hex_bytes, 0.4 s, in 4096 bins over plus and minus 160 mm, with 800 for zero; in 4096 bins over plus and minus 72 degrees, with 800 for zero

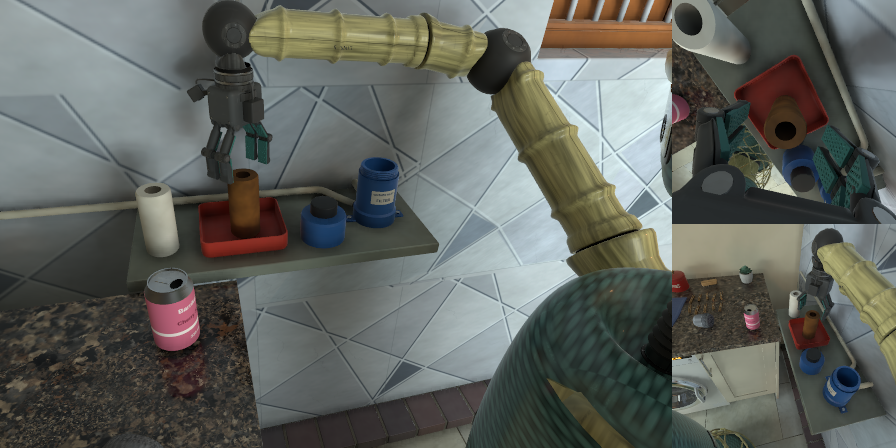R -155 366 759, 1 100 0, 51 0 86, 91. Base. Camera 1444, 3 54 84, 100 -6 0

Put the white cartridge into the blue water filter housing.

9FA4CD6A98038077F21DD800800800
